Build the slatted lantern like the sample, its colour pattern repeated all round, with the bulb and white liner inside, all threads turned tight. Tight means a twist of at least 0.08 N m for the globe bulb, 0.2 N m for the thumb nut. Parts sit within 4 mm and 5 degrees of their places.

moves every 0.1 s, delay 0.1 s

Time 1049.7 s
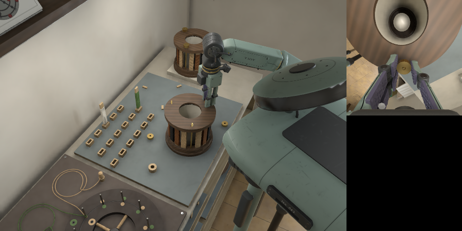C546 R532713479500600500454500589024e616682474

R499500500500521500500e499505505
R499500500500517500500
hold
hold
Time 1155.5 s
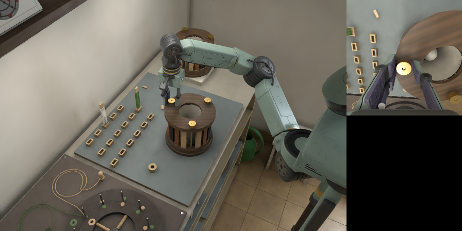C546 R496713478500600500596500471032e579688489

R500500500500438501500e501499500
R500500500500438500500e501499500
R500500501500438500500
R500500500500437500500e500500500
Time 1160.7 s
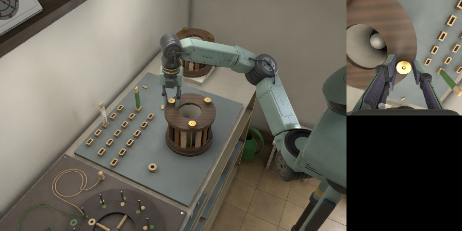C546 R496713478500600500400500500032e580685488

R500500500500438500500
R501500500500438500500e500501500
R500500500500438500500e502498500
R500500500500439501500
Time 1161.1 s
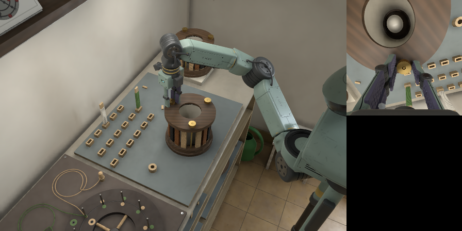C546 R496713478500600500437500422032e578688489

R500500499500438501500e502498500
R501501500500439500500
R501500500501438500500e502495498
R500500500500438500500
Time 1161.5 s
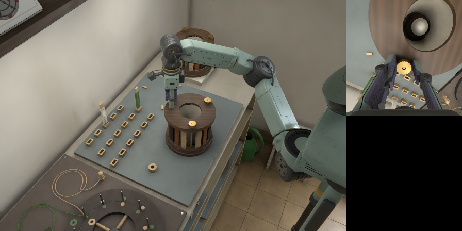C546 R496713478500600500517500402032e579688489

R500500501500438500500e499501500
R500500501500438500500e501499500
R500500501500438500500
R501500500500437500500e501497499
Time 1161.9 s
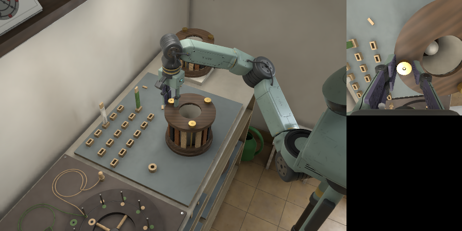C546 R496713478500600500586500450032e579688489

R500501500500437500500
R500500500500439500500e502497499
R500500500500438500500e500500500
R500500501500437500500e501498499
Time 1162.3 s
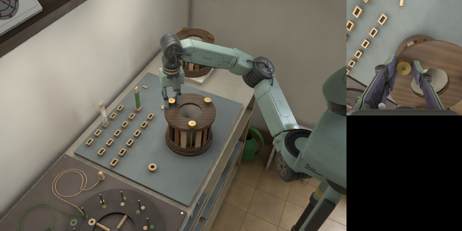C546 R496713478500600500594500534032e578688489

R500500500500437500500e501500500
R499500500500437501500
R499500500500442501500
R500500500500463500500
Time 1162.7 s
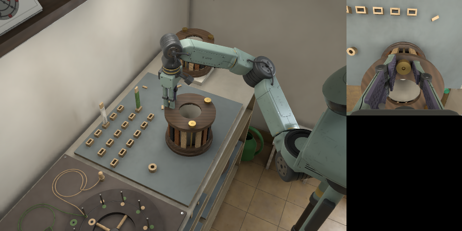C546 R496713478500600500533500594032e578688489

R500500500
R500500500501497500500
hold
R500500500500500500500
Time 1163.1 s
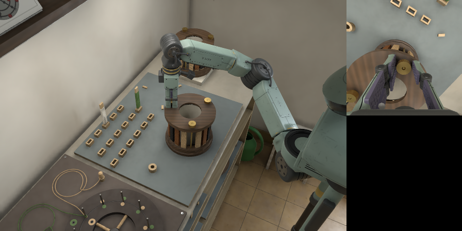C546 R496713478500600500501500600032e577691490

R500500500500502500490
R500500500500512500500
R500500500500524500500
R500500500500540500500
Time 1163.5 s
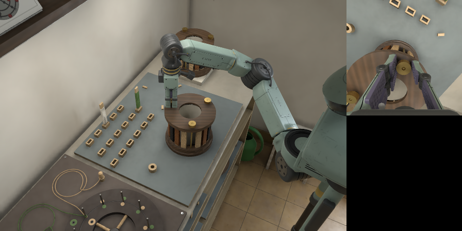C546 R496713478500600500507500600026e577690490

R501500500500553500500e507485495
R501500500500561500496
R501500500500562500500
R500500500499562500500
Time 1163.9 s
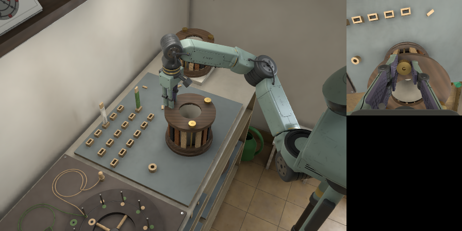C546 R496713478499600500568500574025e580685488

R500500500499561500500
R500500500500562500500e504490496
R500500500500562500500
R500500500500561500500e500498499
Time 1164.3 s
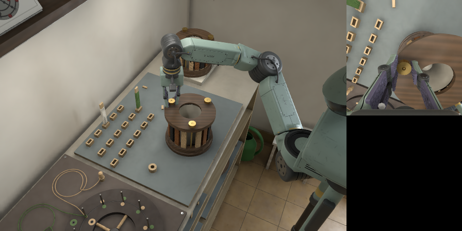C546 R496713478499600500600501494025e582680486

R500500500500562499500e500499499
R500500500500562499500e498502501
R500500500500563500500e500498499
R500500500500562500500e499503501
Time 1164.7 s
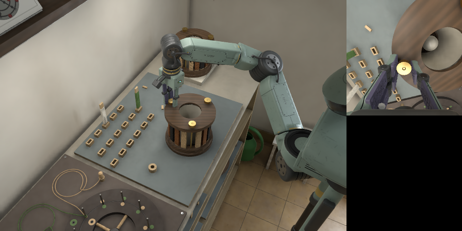C546 R496713478500600500560500420025e582679485

R500500500500562500500
R499500500500562500500e499502501
R499500500500561500500
R499500500500561500500e498502501
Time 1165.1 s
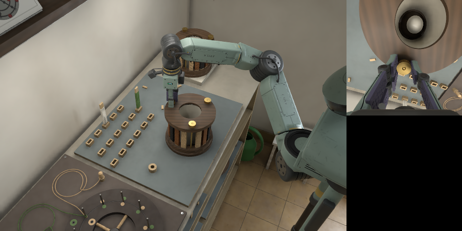C546 R496713478500600500477500403025e582679485

R499500500500563500500e500499499
R499500501500562500500e499503501
R500500501500562500500e500500500
R500500501500562500500e499502501
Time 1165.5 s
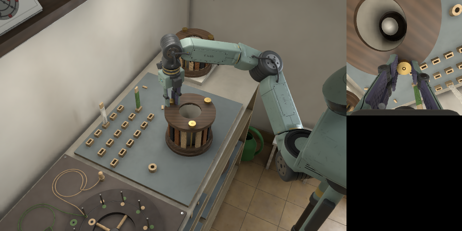C546 R496713478500600500411500454025e582679485

R500500501500562500500e500499500
R500500501500563500500e500500500
R500500501500561500500
R500500501500563500500
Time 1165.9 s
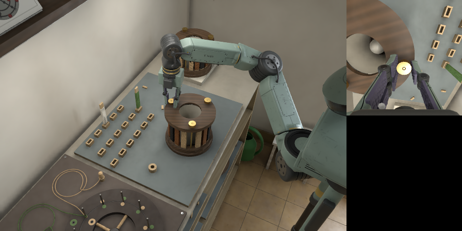C546 R496713478500600500408500538025e582679485

R500500501500559500500e505484491
R500500501500539500500
hold
hold
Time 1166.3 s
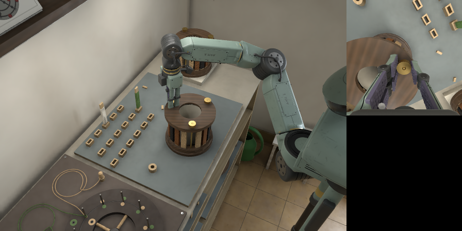C546 R496713478499600500459500591025e584674483

hold
R500500500500489500510
R500500500500476500507
R500500500500459500500
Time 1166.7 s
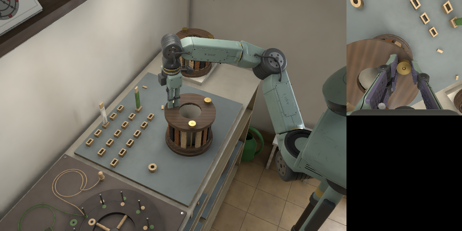C546 R496713478499600500457500590025e584674483

R499501500500446500500
R499501499500440500500
R500500500501438500500
R500500500501438500500
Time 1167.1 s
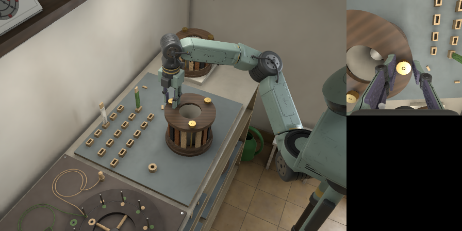C546 R496713478500600499409500542032e582680486

R500500499500437500500
R500501499500437500500e492519507
R500501500500438500500
R500501500500438500500e499504502
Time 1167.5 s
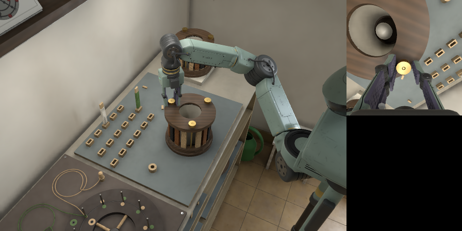C546 R496713478500600500410500457032e579687488

R500501500500438500500
R501500499500439500500e503496499
R501501500500439500500
R501501500501437500500e502496499
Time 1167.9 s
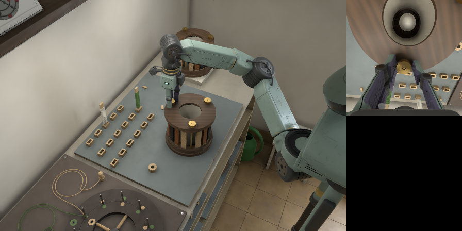C546 R496713478500600500474499403032e578688489

R500501500500437500500e501499500
R501501501500438500500e501497499
R500501501500438500500e501500500
R500501500500438500500
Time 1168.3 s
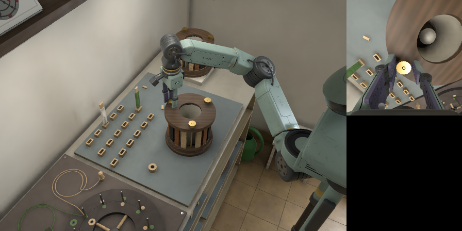C546 R496713478500600500558500418032e579688489

R500501500500438500500e500500500
R500500501500439500500
R501500501501438500500e502499500
R500501500500437500500e501499500
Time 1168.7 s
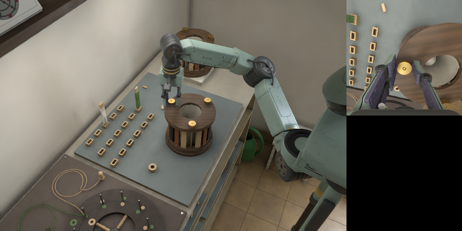C546 R496713478500600500600500491032e579688489

R500501500500438500500e501499500
R500501500500438500500e501499500
R500501500500438500500
R500501500500438500500
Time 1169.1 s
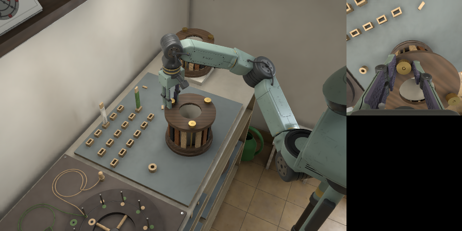C546 R496713478499600500570501571032e579688489

R499501500500443500500
R499501500500462500500
R499501500500485500500
hold
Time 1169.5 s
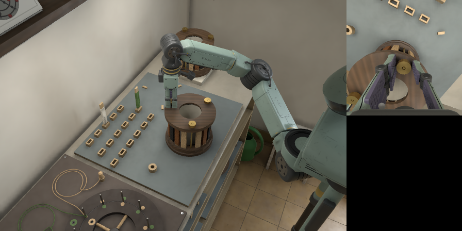C546 R496713478500600500503500600032e577692490

hold
R500500500500512500490
R500500500500525500490
R500501500500541500483
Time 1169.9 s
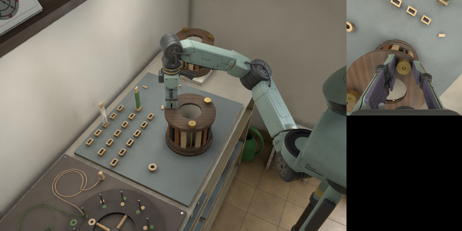C546 R496713478500600500505500600032e577692490

R500501500500552500500e507485496
R500501500500558500500
R500501500500559499500
R500501500500560499500
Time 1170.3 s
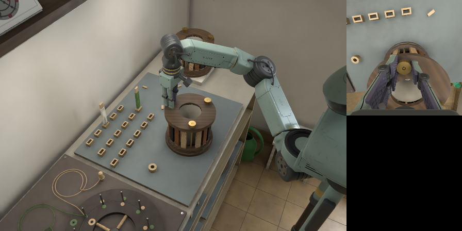C546 R496713478499600500566501575025e579687489

R500501500500560500500
R500501500500562500500
R500501500500560500500
R500501500500561499500e502493496
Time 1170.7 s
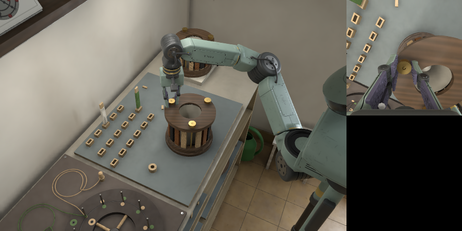C546 R496713478499600500600501501025e582681486

R500501501500561499500e499501500
R500501500500561500500e499502501
R500501500500562500500e500501501
R500501500500561500500e500500500
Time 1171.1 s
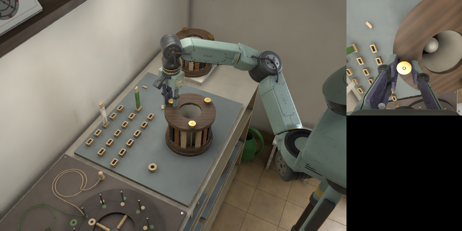C546 R496713478500600500567500426025e582679486

R500501500500562500500e500501500
R500501500500561499500e500499499
R500501500500560499500e500500500
R500501500500562500500e501499500
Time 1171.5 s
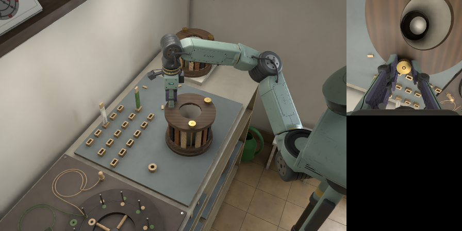C546 R496713478500600500490500401025e582679485

R500501500500561500500e500502501
R500501500500562499500e500499499
R500501500500561500500e500501500
R499501500500561500500e500500500
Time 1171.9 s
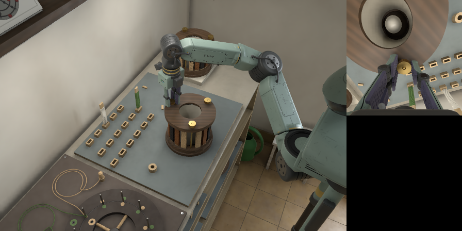C546 R496713478500600500418500443025e582679485

R500501500499561500500e500501501
R500501500500560500500e501499500
R500501500500561500500e500501500
R500501499500562499500e500499499
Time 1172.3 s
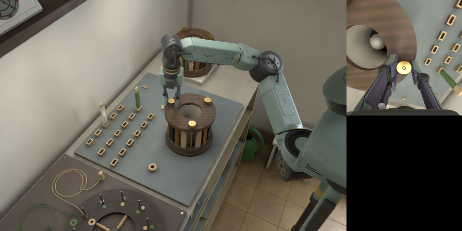C546 R496713478499600500402499522025e582679486

R500501501500558500500
R500501500500539500500
R499501500500516500500
R499501500
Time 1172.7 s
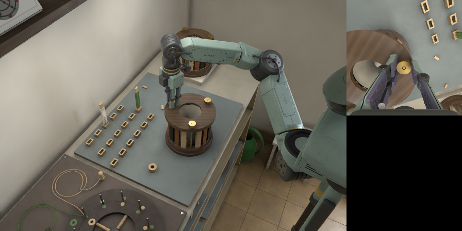C546 R496713478500600500443500582025e583677484

hold
R499501500500502500500
R499501500500511500500
R499501500500520500500
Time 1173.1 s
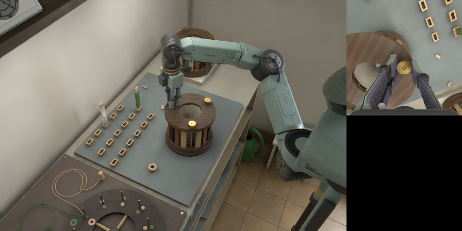C546 R496713478500600500445500584024e583677484

R499501500500517500500
hold
hold
hold
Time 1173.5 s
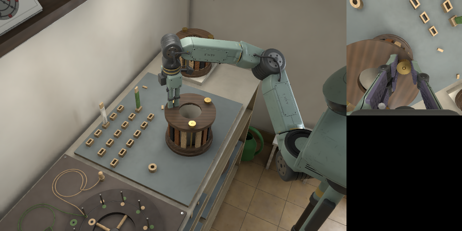C546 R496713478500600500462500593024e583675483

R500500500500501500540
R500499500500501500540
R499499500500501500540
R499497500500500500540
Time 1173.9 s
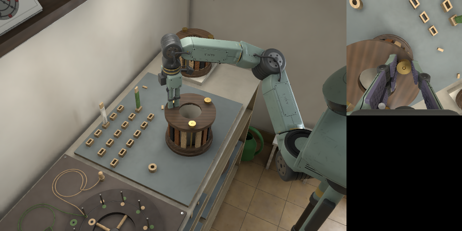C546 R496713478500600500463500593031e584675483

R498493501500500500540
R495488503500500500540
R485485508500500500540
R474484514500500500540
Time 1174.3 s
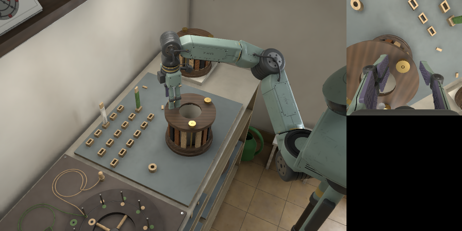C546 R495710478500600500463500593065e582674482

R462486520500500500540
R455489524501500500537
R456491523
R461492520
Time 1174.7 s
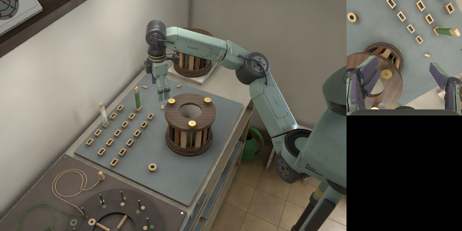C546 R481704486500600499463501593101e565675476

R471493516
R480496510
R490498506
hold
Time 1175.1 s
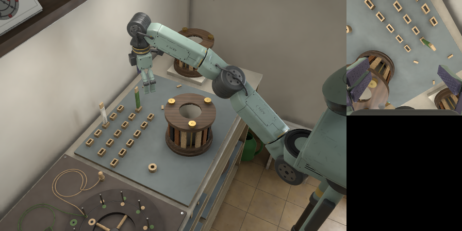C546 R469702492500600499463501593120e544679462

hold
hold
hold
hold
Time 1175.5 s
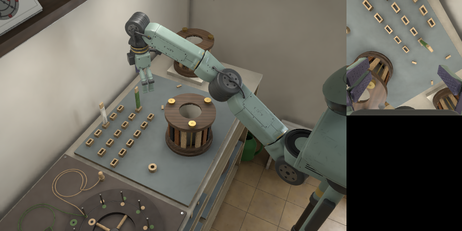C546 R468702493500600500463500593120e543680460

hold
hold
hold
hold
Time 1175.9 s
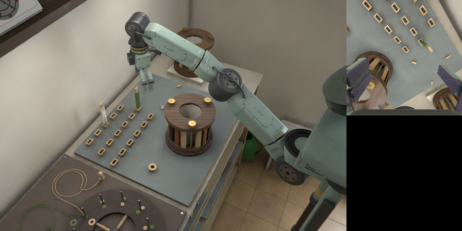C546 R468702493500600500463500593120e543680461

hold
hold
hold
hold
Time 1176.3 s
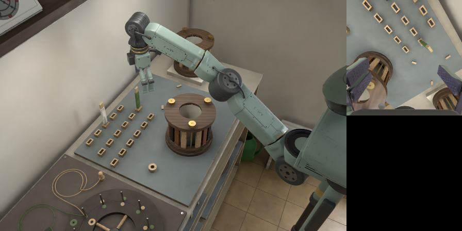C546 R468701493500600500463500593120e543680461

done
